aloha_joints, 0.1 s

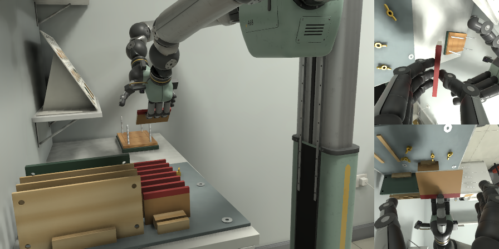R joints 77 66 -90 116 -47 20 -39, 459 -141 1093, -1 71 -70, -100 -2 -1, 126, tips 0 -83 141, 23 82 142, 0 82 142, -23 82 142. L joints 83 34 -103 113 -33 0 -106, 450 -79 1075, 0 -71 -71, 2 -71 71, 3, tips 0 10 144, 23 -10 146, 0 -10 146, -23 -10 146. Torso joints 892. Base. Camera 640 908 1236, -28 -94 -21, -96 29 -3
[1.451, 0.598, -1.792, 1.972, -0.573, -0.001, -1.847, 0.02, 0.000, 0.010, 0.144, 0.023, -0.010, 0.146, 0.000, -0.010, 0.146, -0.023, -0.010, 0.146, 1.348, 1.150, -1.577, 2.018, -0.818, 0.350, -0.681, 1.00, 0.000, -0.083, 0.141, 0.023, 0.082, 0.142, 0.000, 0.082, 0.142, -0.023, 0.082, 0.142, 0.892, 0.000, 0.000, 0.000]

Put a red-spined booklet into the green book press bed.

[1.452, 0.599, -1.792, 1.973, -0.574, -0.001, -1.846, 0.00, 0.000, -0.014, 0.131, 0.023, 0.004, 0.140, 0.000, 0.004, 0.140, -0.023, 0.003, 0.140, 1.343, 1.142, -1.580, 2.021, -0.817, 0.334, -0.680, 1.00, 0.000, -0.076, 0.145, 0.023, 0.076, 0.146, 0.000, 0.076, 0.146, -0.023, 0.076, 0.146, 0.892, 0.000, 0.000, 0.000]
